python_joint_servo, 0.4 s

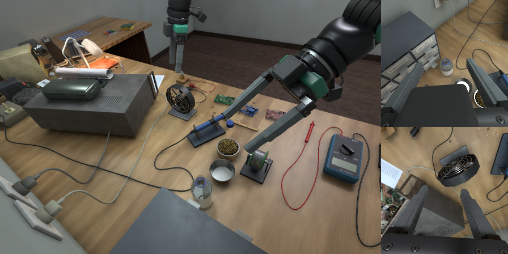R joints -7 18 49 0 -54 -8, 381 -156 199, 23 2 -97, -25 97 -4, 60. L joints 10 -27 90 3 -13 -3, 271 245 263, 77 12 -63, 16 -99 0, 80. Torso joints 591. Base. Camera 361 481 523, 0 -70 -71, -99 11 -10
right.servo_j([-0.118, 0.313, 0.855, -0.009, -0.940, -0.137])
right.gripper.move(0.060)
left.servo_j([0.175, -0.474, 1.579, 0.052, -0.219, -0.058])
left.gripper.move(0.080)
torso.move(0.591)
base.move(0.000, 0.000, 0.000)

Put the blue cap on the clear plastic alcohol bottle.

right.servo_j([-0.445, 0.013, 1.238, 0.005, -0.919, -0.091])
right.gripper.move(0.049)
left.servo_j([0.157, -0.476, 1.581, -0.026, -0.215, 0.031])
